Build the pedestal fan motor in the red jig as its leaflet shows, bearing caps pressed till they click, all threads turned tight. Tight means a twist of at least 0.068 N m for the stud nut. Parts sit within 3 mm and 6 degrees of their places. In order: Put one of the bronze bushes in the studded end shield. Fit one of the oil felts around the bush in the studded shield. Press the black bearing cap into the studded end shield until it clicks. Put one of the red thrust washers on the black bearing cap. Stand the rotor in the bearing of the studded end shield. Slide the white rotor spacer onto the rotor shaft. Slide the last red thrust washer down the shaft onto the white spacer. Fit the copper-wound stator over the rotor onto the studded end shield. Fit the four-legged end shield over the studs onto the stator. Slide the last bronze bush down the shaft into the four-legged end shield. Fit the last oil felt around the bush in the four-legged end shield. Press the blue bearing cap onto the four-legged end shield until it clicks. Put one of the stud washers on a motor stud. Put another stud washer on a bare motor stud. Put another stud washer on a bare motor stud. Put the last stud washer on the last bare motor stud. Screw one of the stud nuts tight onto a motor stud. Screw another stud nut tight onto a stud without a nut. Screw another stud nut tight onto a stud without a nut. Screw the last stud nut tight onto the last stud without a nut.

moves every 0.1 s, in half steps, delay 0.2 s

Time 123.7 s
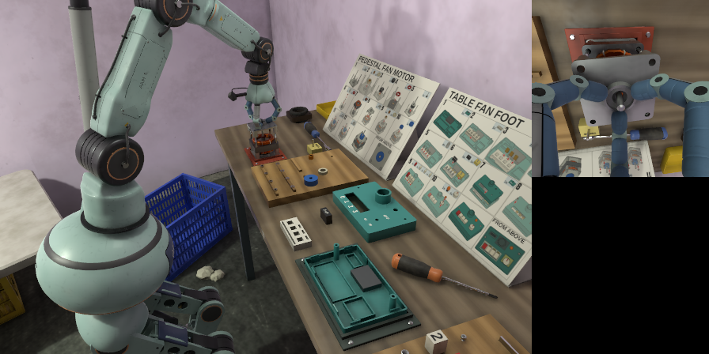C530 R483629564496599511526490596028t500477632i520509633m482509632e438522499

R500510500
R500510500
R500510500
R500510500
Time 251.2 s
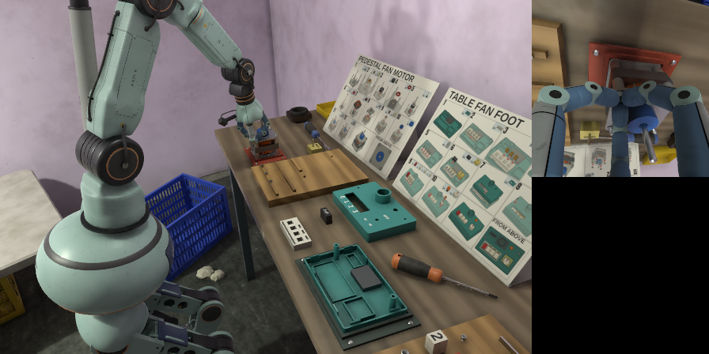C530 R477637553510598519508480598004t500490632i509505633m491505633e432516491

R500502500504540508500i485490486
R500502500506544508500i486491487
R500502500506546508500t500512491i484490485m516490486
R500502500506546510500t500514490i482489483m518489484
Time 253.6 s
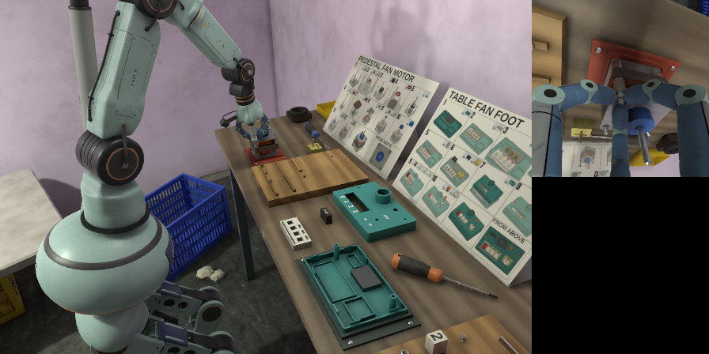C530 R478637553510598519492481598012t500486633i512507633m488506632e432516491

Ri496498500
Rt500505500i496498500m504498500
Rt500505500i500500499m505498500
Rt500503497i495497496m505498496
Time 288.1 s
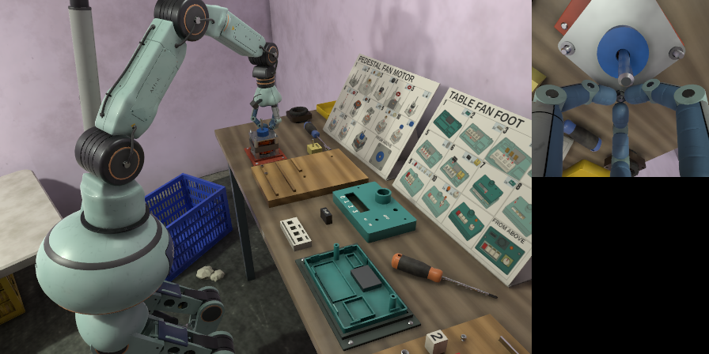C530 R489637574500600500430500572011t500486633i513507634m489506634e444533512

R500500500500546500500t500501498i496498496m503498497
R500502500500590500500t500504496i494497494m506497495
R500504500500608500500
R500502500500602500500t500503498i495498497m504498497
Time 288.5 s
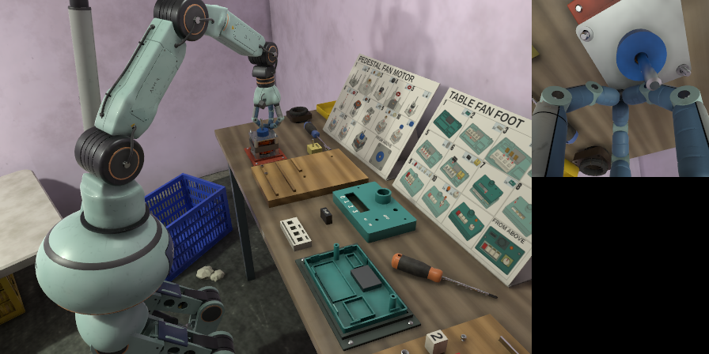C530 R489636574500600500436500577005t500490634i510505634m492505634e443533512

R500502502500562500500t500501500i499499500m502500500
R500502502500510500500t500499501i501500501m499501501
R500502502500452500500t500497500i503502500m497502500
R500502500500410500500t500496500i504502500m496503500
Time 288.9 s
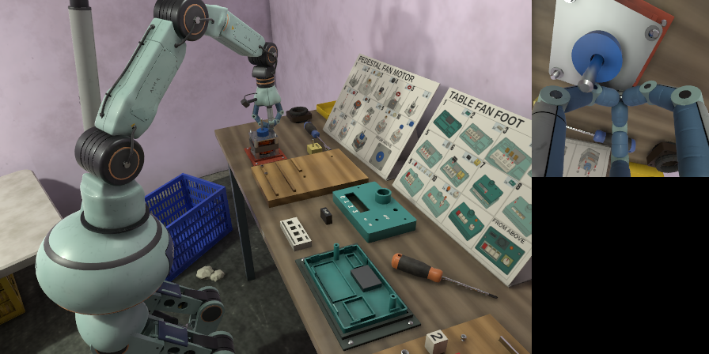C530 R489637574500600500489500599005t500490633i510506633m491504633e443533512

R500502500500392500500m497502500
R500500500500398500500t500506499i495497499m505497499
R500500500500438500500t500506499i495497499m505497499
R500500500500490500500i495497499m505497499
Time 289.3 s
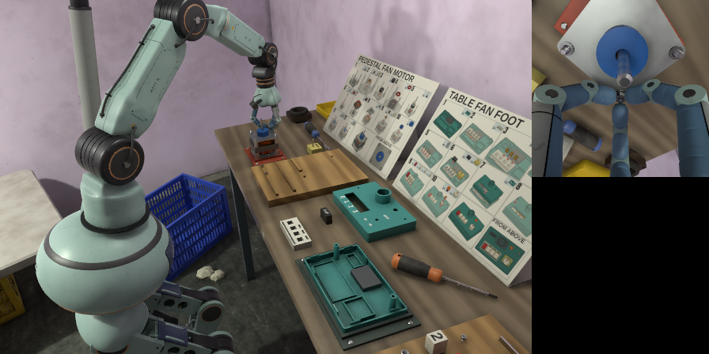C530 R489637574500600501438500579012t500486633i513507633m488507633e443533512

R500500500500548500500t500501499i497498498m502499498
R500502500500590500500t500504497i494497495m505497496
R500502500500608500500
R500500500500602500500t500503498i496498497m504498497
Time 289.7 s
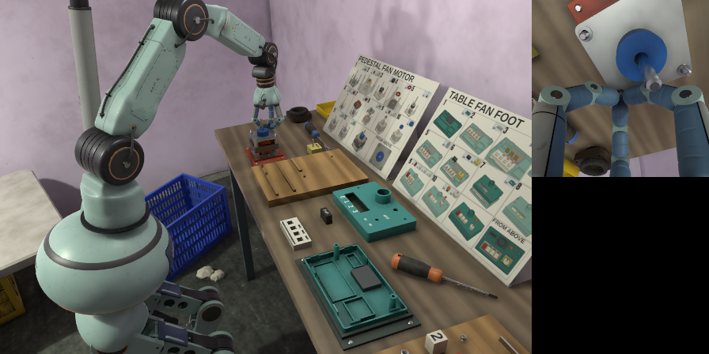C530 R489636574500600501430500571006t500490633i511506634m491505633e443533512

R500500502500560500500t500501499i499499499m501500499
R500502502500510500500t500499500i501500500m499501500
R500502500500452500500t500497500i503502500m497502500
R500500500500410500500
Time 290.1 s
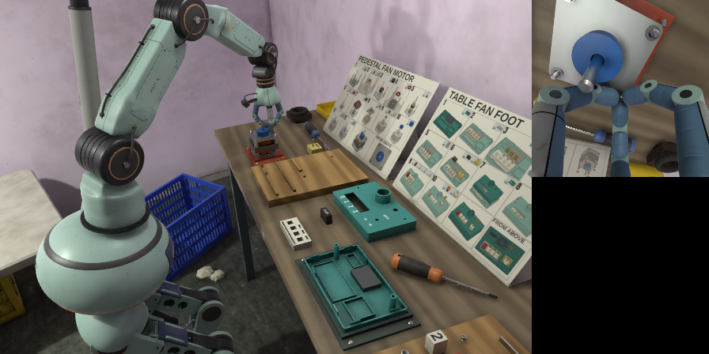C530 R489637574501600500489500599006t500489633i511505633m491504633e443533512

R500500500500394500500m497502500
R500500500500400500500t500506500i495498500m505498500
R500500500500442500500m505498500
R500500500500490500500t500506499
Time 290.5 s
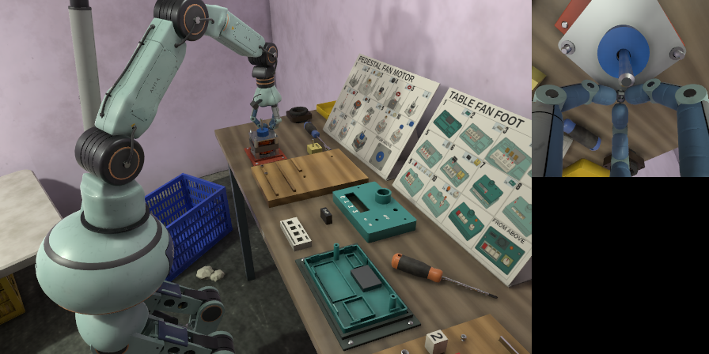C530 R489637574500600501431500572012t500486633i513507633m488506633e443533512

R500500500500546500500t500502498i497498498m502499498
R500502502500590500500t500504496i494496495m505497495
R500502502500608500500
R500502502500604500500
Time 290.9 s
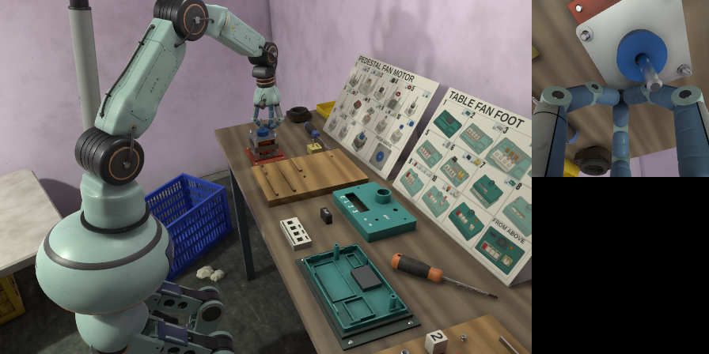C530 R489636574501600501436500577005t500490634i511506634m492505633e443533512

R500502502500564500500t500505497i493498495m504496497
R500502502500524500500i492498494m505496496
Rt500506496i491497494m506496496
Rt500507496m506495495
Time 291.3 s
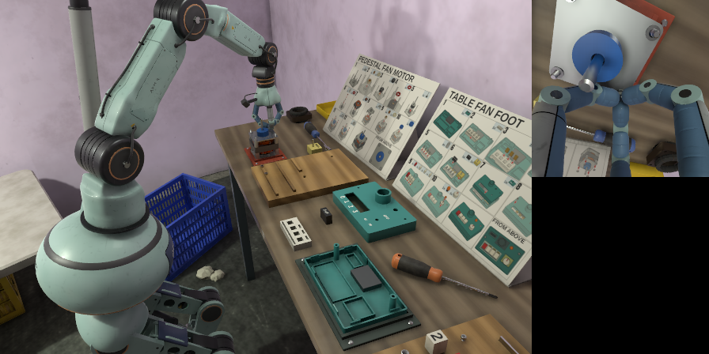C530 R489637574501600500489500599004t500490633i511505633m492505632e443533512

R500500500t500507495i490496493m507495494
hold
Rt500508494i489496492m508494493
Rt500509494i488495491m509493493
Rt500507495i489496493m508494494
R500502502500498500500t500503498i495498497m503497498
R500502502500492500500t500499500i501500500m499500500
R500502502500458500500t500497500i503502500m497502500
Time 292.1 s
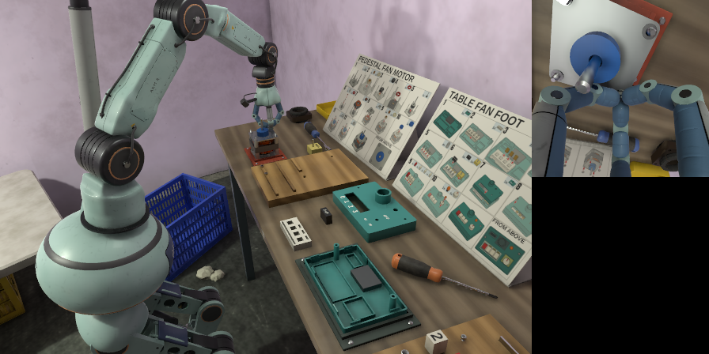C530 R489636574501600501491500600004t500490633i510505633m492505632e443533512

R500502502500418500500t500497500
R500502500500396500500i502501500
R500500500500392500500t500504500i496499500m503498501
R500500500500432500500t500506499m504497500
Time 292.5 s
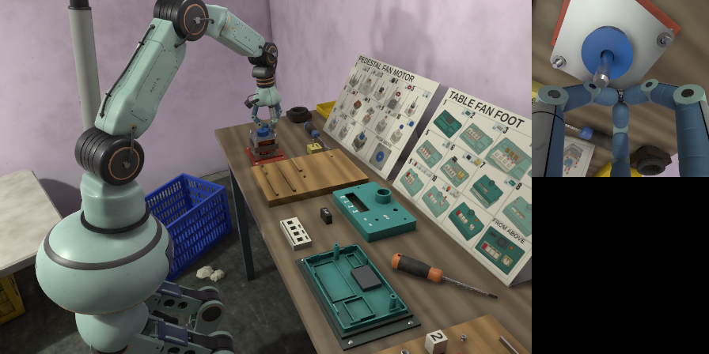C530 R489637574501600501460500592009t500488633i512506633m490506632e443533512

R500500500500478500500i495498500m504497500
R500500500500536500500t500501499i498499499m501499499
R500502500500584500500t500504496i494497495m505497495
R500502500500608500500m505497496
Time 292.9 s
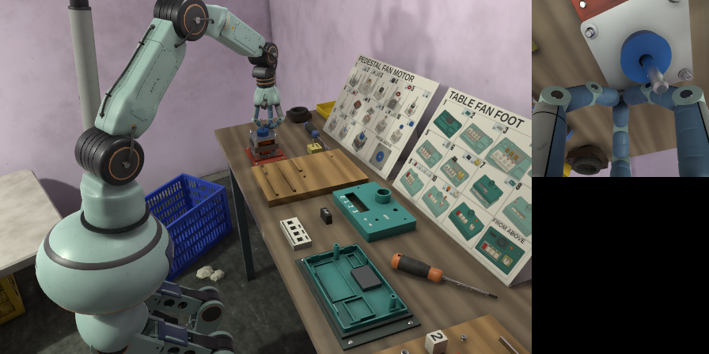C530 R489636574500600501422500562005t500490634i511506634m492505634e443533512

R500502502500608500500t500504497i495497496m504498497
R500500502500570500500t500501499i498499499m502499499
R500500502500520500500t500499501i501500501m500501501
R500502502500464500500t500497500i503502500m498502500
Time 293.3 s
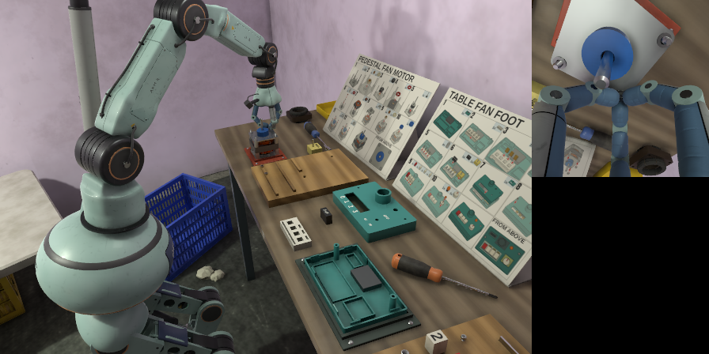C530 R489637574501600501479500598005t500490633i510506633m491504633e443533512

R500502502500416500500t500497500i504502500m497503500
R500502500500394502500i502501500m497502500
R500500500500394500500t500504500i496498500m503498500
R500500500500430500500t500506500
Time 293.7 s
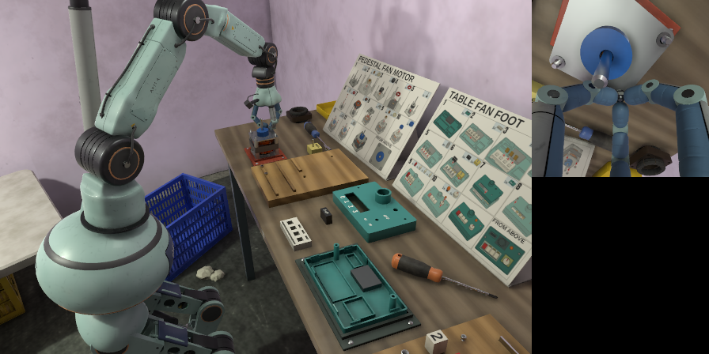C530 R489637574500600501450500586011t500487633i513507633m490506633e444534512

R500500500500480500500i495498500m505497500
R500500500500536500500t500500499i500500499
R500502500498584500500t500504497i495496496m504498497
R500502500498606500500t500505496i494496495m505497495
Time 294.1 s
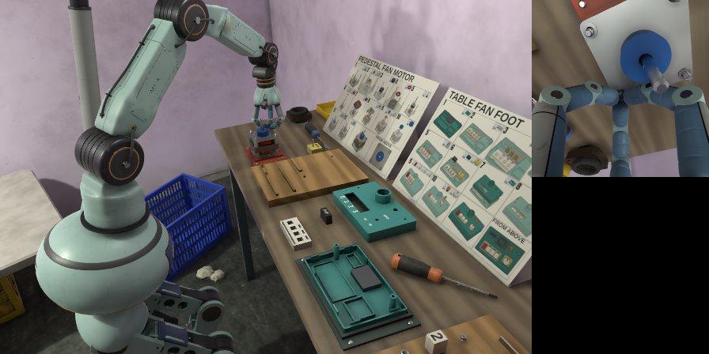C530 R489637574500600501420500560006t500490634i511507634m492505633e444533512

R500502500500606500500t500504497i495497496m504497496
R498502500502572500500t500502499i498499499m501499499
R498502500500522500500t500499500i500501500m499500501
R498502500500464500500t500497500i503502500m497502501
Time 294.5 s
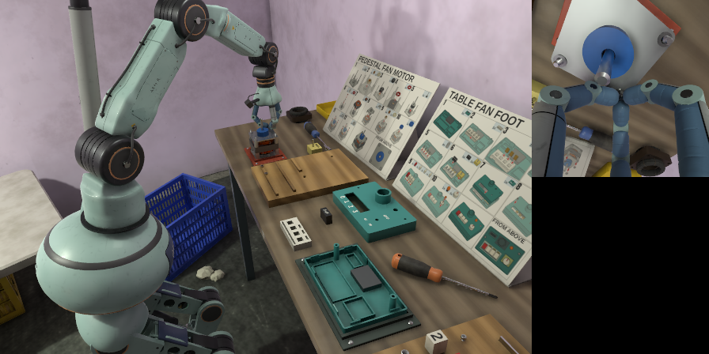C530 R490637574500600500478500598006t500489633i511506633m493505633e444534512

R500502502500416500500t500496500
R500502500500396500500i502501500
R500500500500394500500t500505499i496498499m504497498
R500500500500428500500m506496498
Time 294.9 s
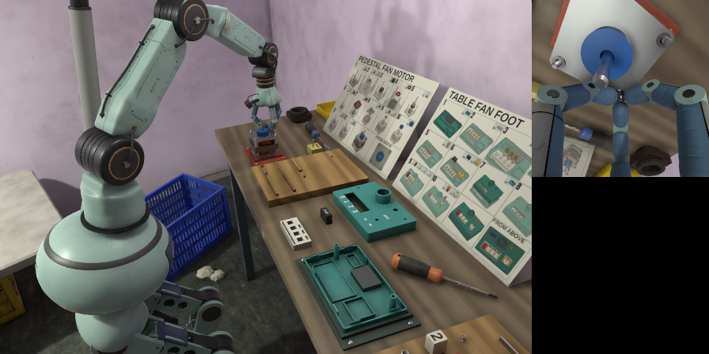C530 R489637574500600501450500587011t500486633i513507633m490507634e444534512

R500500500500480500500i495497500m505496499
R500500500500536500500t500501499i499499499m501499499
R500502500500584500500t500503497i495497496m505497495
R500502500500606500500
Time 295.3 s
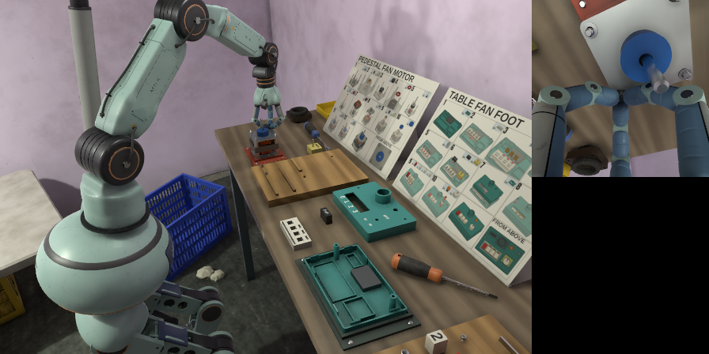C530 R489637574500600501422500563005t500490633i511506634m492505634e444533512

R500502500500606500500t500503498i496498497m504498497
R500502500500572500500t500501499i498499499m502499499
R498502500500522500500t500499500i501500500m499501500
R498502500500464500500t500497500i503502500m497502500
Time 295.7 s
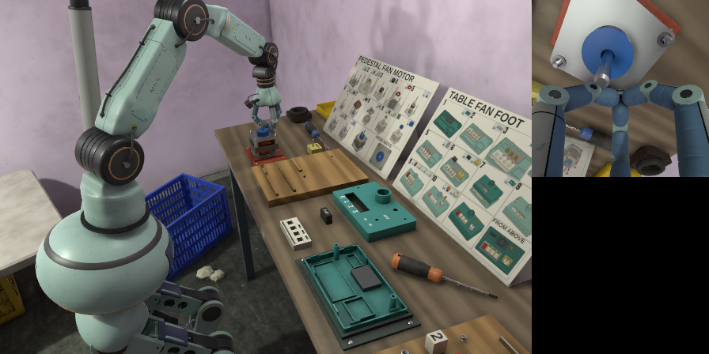C530 R489637574500600501478499598004t500489632i510505632m493504633e444533512

R500500500500416500500
R500500500500394500500i501501501
R500500500500394500500t500504500i497499500m503498500
R500500500500430500500t500505500i495498500m504497500
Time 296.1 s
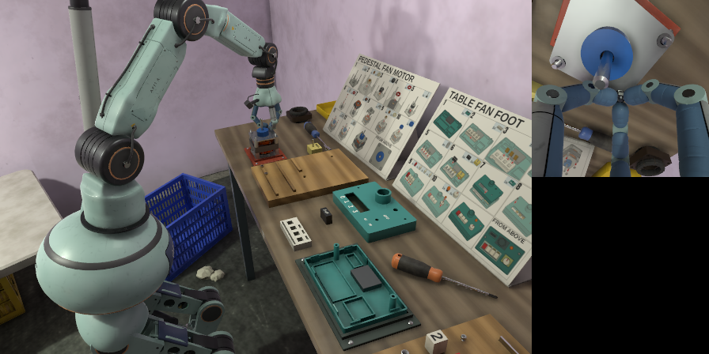C530 R489637574500600501450500587010t500487632i513507632m490506633e443533512

R500500500500480500500t500505500i495498500m504497500
R500500500500536500500t500500499i499499499m501499499
R500502500500582500500t500503497i495497496m506497495
R500502500500606500500
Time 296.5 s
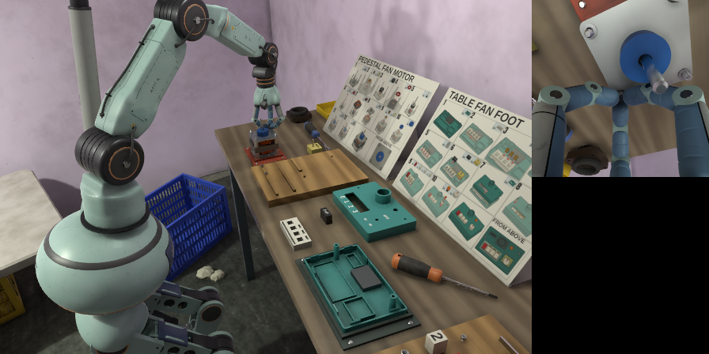C530 R489637574500600501422500563005t500490633i510506634m491505634e443533512

R500502500500606500500i496498497m504498497
R500502500500570500500t500501499i498499499m502499499
R500502502500522500500t500499500i501500500m499500500
R500502502500464500500t500497500i503502500m497502500
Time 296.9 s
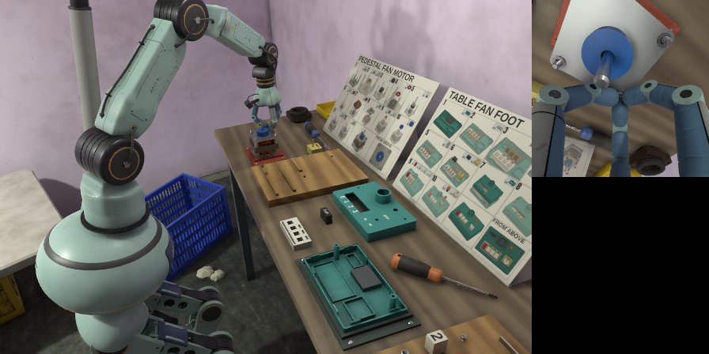C530 R489637574501600501484499599005t500489633i510506633m492504633e443533512

R500502500500416500500
R500500500500394500500i501501500
R500498500500394500500t500504500i496498500m504498500
R500500500500428500500t500505500
